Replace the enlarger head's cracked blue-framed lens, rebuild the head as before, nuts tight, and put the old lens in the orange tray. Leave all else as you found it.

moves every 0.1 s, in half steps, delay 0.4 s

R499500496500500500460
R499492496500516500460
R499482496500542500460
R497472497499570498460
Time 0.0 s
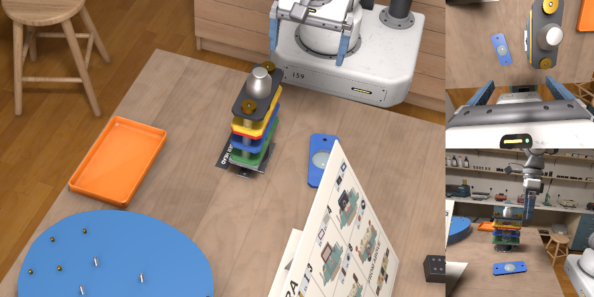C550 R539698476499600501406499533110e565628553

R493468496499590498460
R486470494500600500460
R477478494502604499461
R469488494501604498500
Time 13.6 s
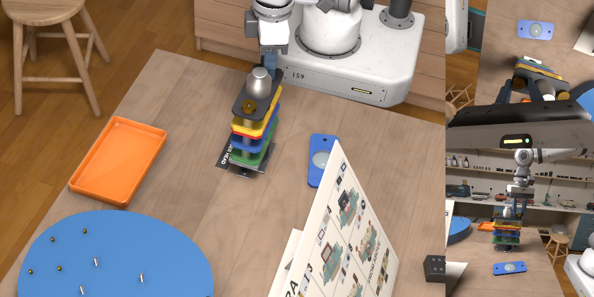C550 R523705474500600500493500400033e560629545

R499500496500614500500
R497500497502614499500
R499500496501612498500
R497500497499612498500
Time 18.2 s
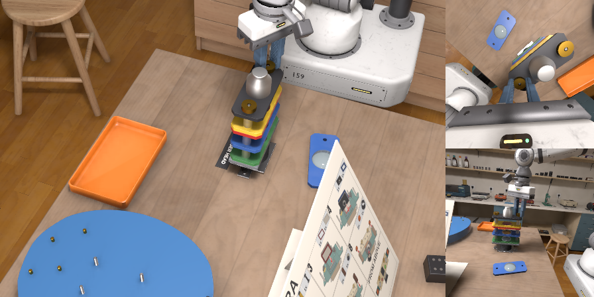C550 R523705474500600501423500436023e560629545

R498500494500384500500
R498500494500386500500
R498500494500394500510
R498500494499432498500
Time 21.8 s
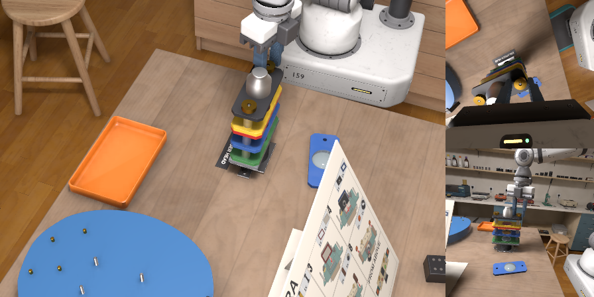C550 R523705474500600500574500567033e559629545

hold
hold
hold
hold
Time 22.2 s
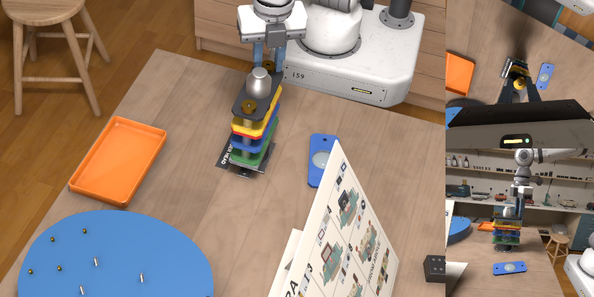C550 R523705474500600500599500512025e560629545

hold
R496500495500452500500
R496500495500406500500
R496500495500388500500
R496498495500386500500
R495500495500386500500
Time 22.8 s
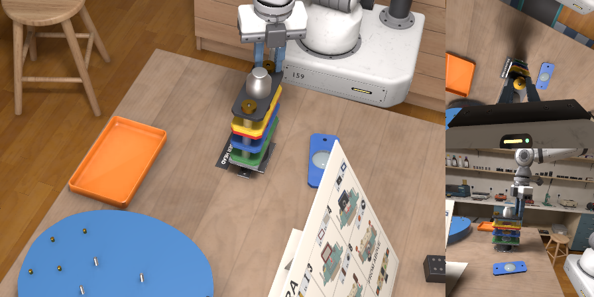C550 R523705474500600500599500515024e560629546

R495500495500386500500
R496500495500384500500
R496500495498384501500
R496500495498386501500
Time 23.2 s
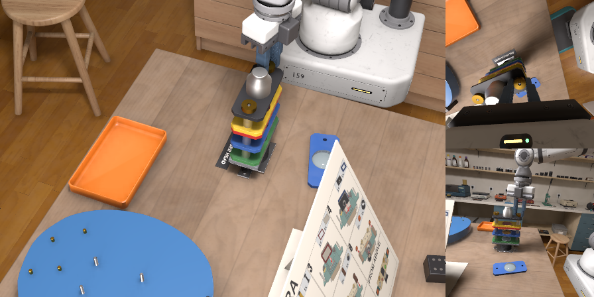C550 R523705474500600500556500583024e560629545

R496500495498386501500
R496500495498384501500
R496500495498384501500
R496500495500386500500
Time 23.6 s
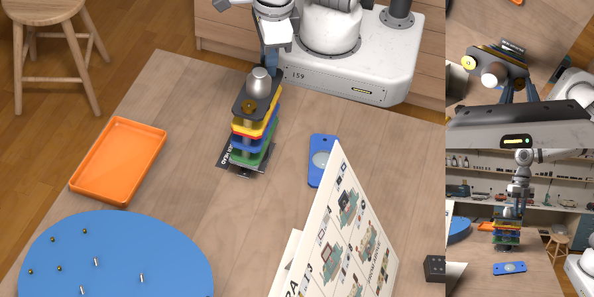C550 R523704474500600501475500597023e560629545

R496500495500386500500
R496500495498386501500
R496500495498384501500
R496500495498384501500
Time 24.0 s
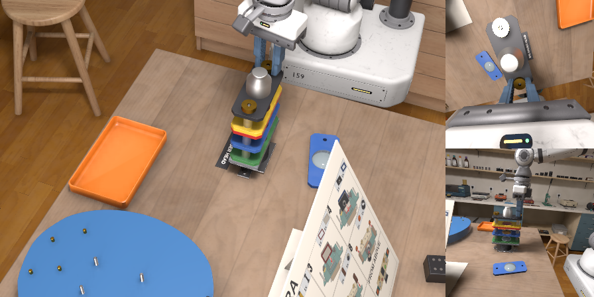C550 R523704474500600501411500546023e560629545

R496500495500386500500
R496500495498386501500
R496500495498386501500
R496500495499386502500
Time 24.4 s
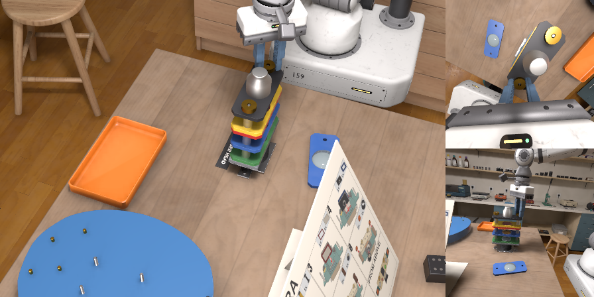C550 R523704474500600500407500463023e560629545

R496500495499386502500
R496500495498386501500
R496500495500386500500
R496500495498386501500
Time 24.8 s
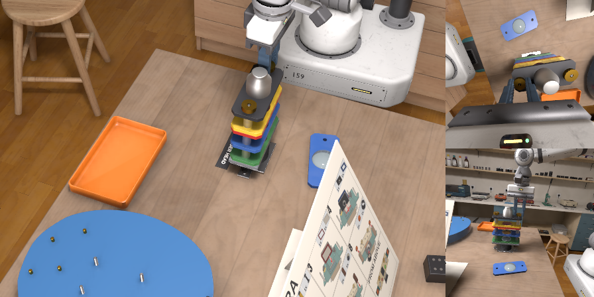C550 R523704474500600501465501406023e559629545

R496500495498394501510
R496500495500434500500
R496500495500476500500
hold
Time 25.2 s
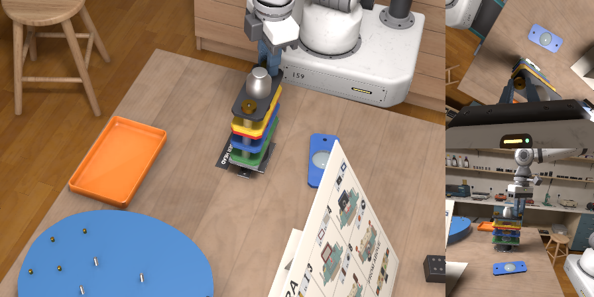C550 R523704474500600501548501412023e559629545

hold
hold
hold
R499500496500546500500
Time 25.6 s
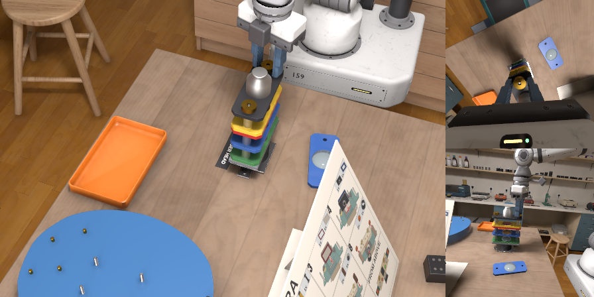C550 R523704474500600501578501438033e559629545

R499498496500594500500
R497498497500612500500
R497500497499612498500
R497500497499614498500
R499500496502614499500
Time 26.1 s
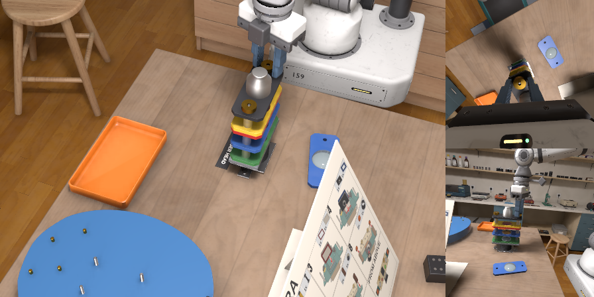C550 R523704474500600500570501428033e560629545

R499500496502612499500
R497500497500612500500
R497500497500614500500
R499500496500614500500
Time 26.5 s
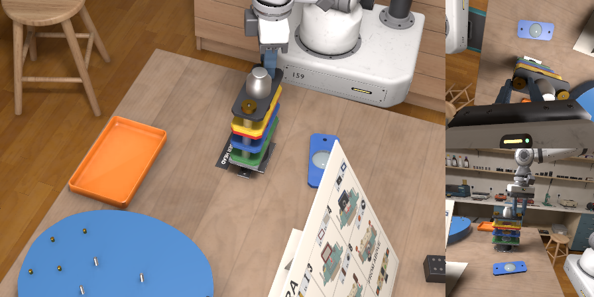C550 R523704474500600500504500400033e560629545

R499500496502614499500
R497500497501614498500
R497500497499614498500
R497500497500612500500
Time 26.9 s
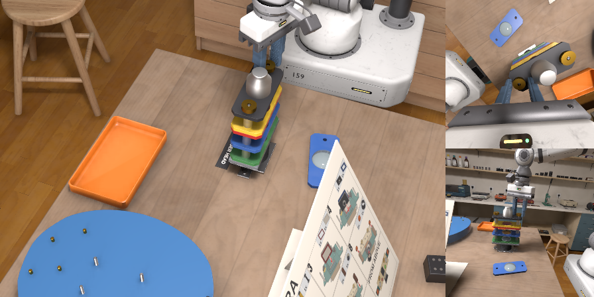C550 R523704474500600500421500439033e560629545

R499498496500612500500
R499500496500614500500
R497500497500614500500
R497500497501614498500
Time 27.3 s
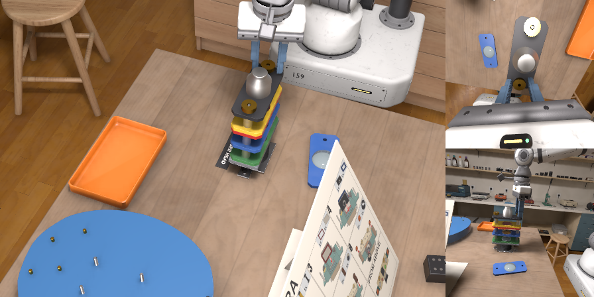C550 R523704474500600500402500519033e560629545

R497500497499614498500
R497500497500612500500
R499498496500612500500
R499500496500614500500
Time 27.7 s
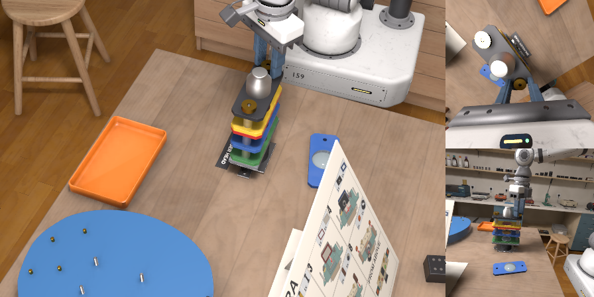C550 R523704474499600500440499580033e560629545

R497500497501614498500
R497500497499614498500
R497500497500614500500
R499500496502606499467
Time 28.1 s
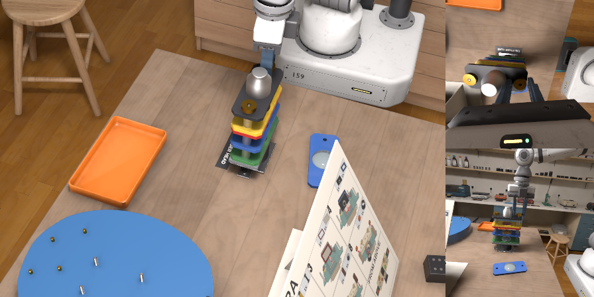C550 R523704474500600500520500598033e560629545

R499500496500566500500
R497500497500524500500
hold
hold
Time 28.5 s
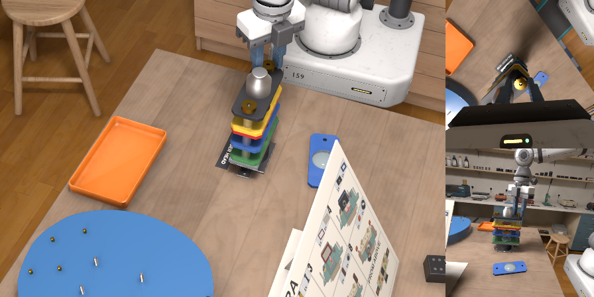C550 R522704474500600500587500549033e560629545

hold
hold
hold
R497498497500452500500
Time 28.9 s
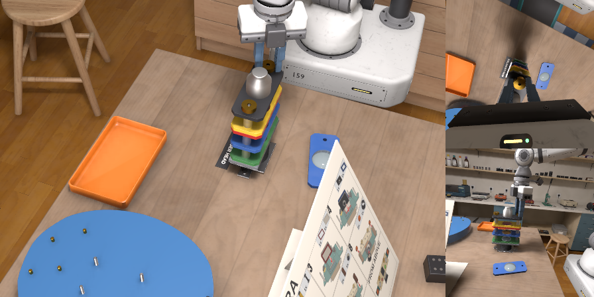C550 R523704474500600500599500511023e560629545

R497498497500406500500
R496498495500388500500
R495498495500388500500
R495496495498386501500
R495496495498386501500
R495496495498388501500
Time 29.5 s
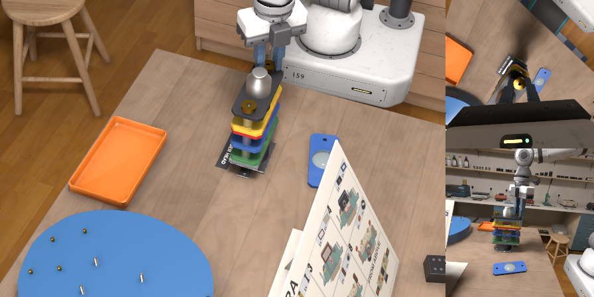C550 R523704474500600500590500544023e560629545

R495496495498388501500
R495496495498386501500
R494496493498386501500
R494496493498388501500
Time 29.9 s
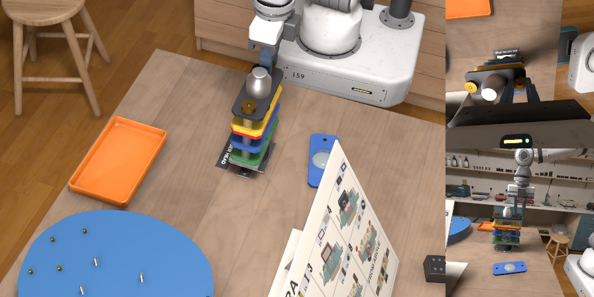C550 R523704474500600501527499596023e560629545

R494496493498388501500
R496494493498386501500
R496494493498386501500
R496494493498388501500
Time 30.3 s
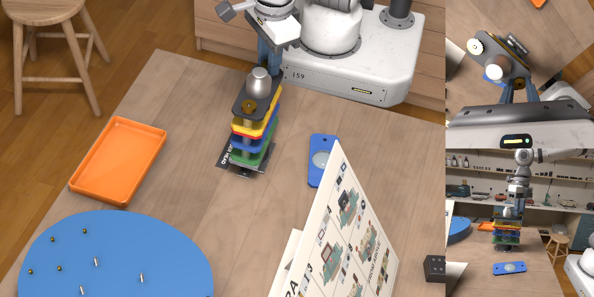C550 R523704474500600501446499584023e559629545

R496494493498388501500
R496494493498386499500
R498494492498386499500
R498494492498388501500
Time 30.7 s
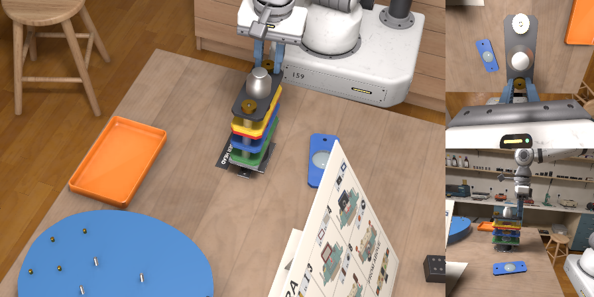C550 R523704474500600501401500516023e560629545

R498494492498388501500
R498494492498388499500
R498496494499386498500
R498498494500386500500
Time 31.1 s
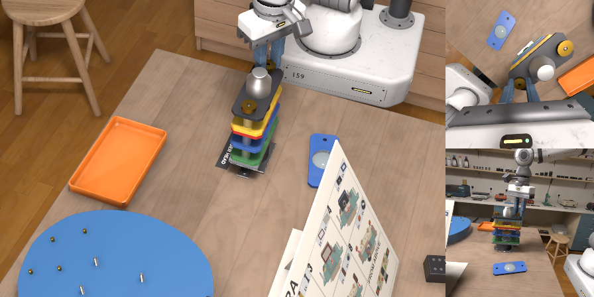C550 R523704474500600501422501437023e560629545

R498498494498396501500
R496498495498434501500
hold
R497500497500496500500
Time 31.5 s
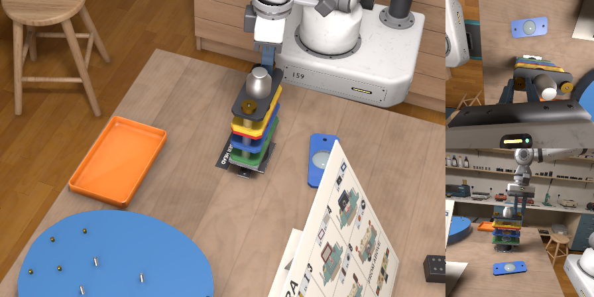C550 R523704474500600501484501401023e559629545

hold
hold
R499486496
R499472496500508500500
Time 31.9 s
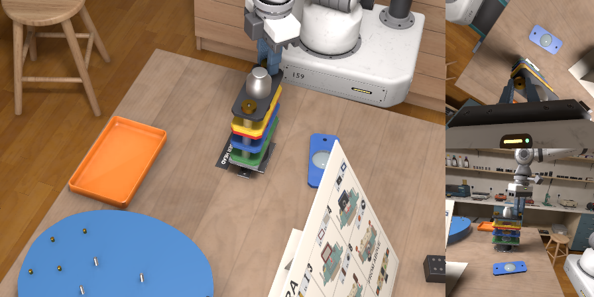C550 R523703474500600500544500410023e560629545

R499462498500546500500
R501462502502588499500
R503472510500608500500
R506486521500612500500
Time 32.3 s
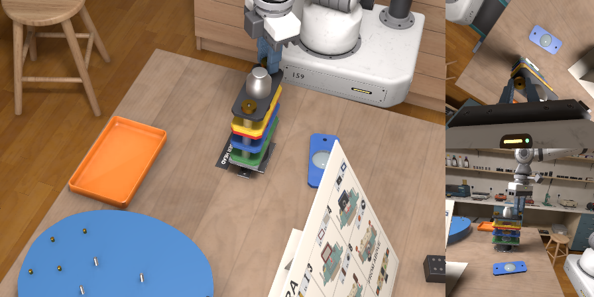C550 R523702474500600500544500410023e560629546

R511496530501612498500
R512504534501612498500
R512526534502612499500
R512548534500608500500
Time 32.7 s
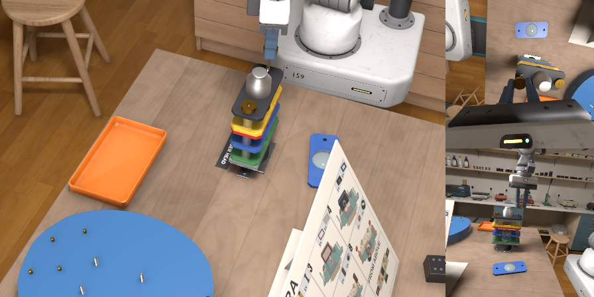C550 R523695476499600500481500402023e561629548

R510574528500590500500
R509594524502572499500
R508604521502562499500
R505606519500560500500
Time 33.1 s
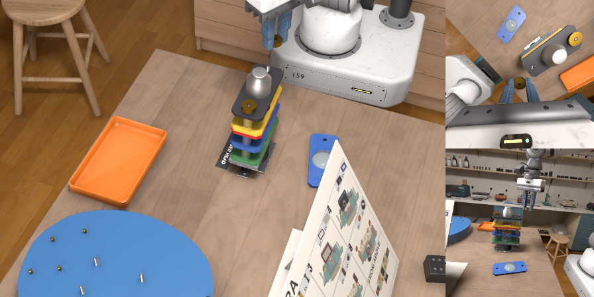C550 R526697483500600500420500440023e564628555

R506606521500560500500
R505606519500556500500
R504600513500540500500
R500592506500524500500
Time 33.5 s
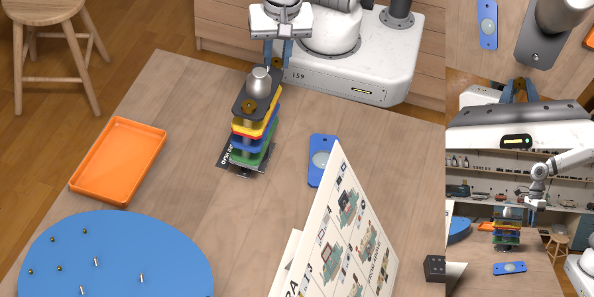C550 R528716489500600501400500494023e565628557

R498566501
R498538499
R499520498
R499514498
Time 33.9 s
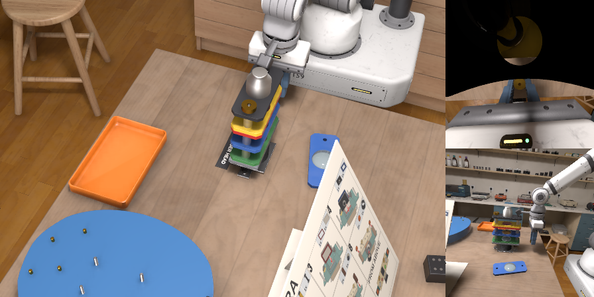C550 R530741494500600501406500534023e562628551

R497508497
hold
R497502497
hold
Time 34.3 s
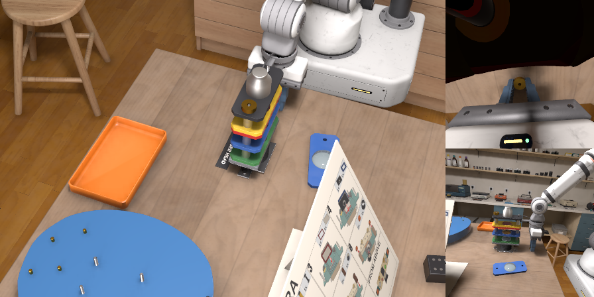C550 R530750495500600500407500536023e559629545

hold
hold
R499500496500502500513
hold
hold
R497500497
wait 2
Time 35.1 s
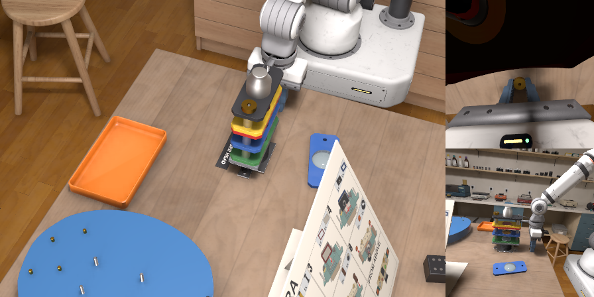C550 R530750494500600500407500537023e558630544

R499498496
R499484496
R499464496500500500504
R499436496
R498410492500504500500
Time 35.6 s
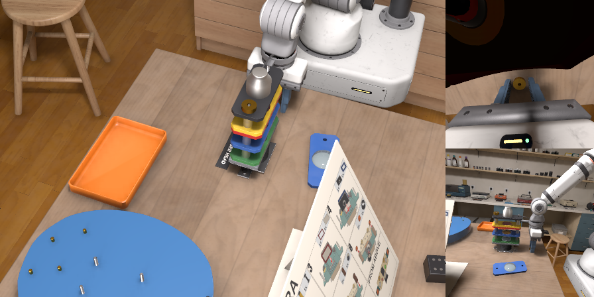C550 R530750494500600500407500537036e558630544

R500400479500516500500
R502402462500528500500
R504406447501542498500
R505408438501550498500
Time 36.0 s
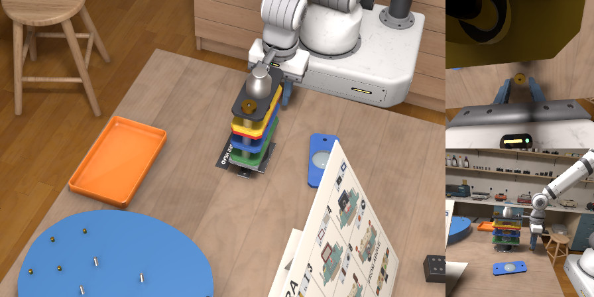C550 R530742494500600500407500537040e561628549

R505410436500552500500
R504412434500556500500
R497416432499568498500
R487422427499582498500
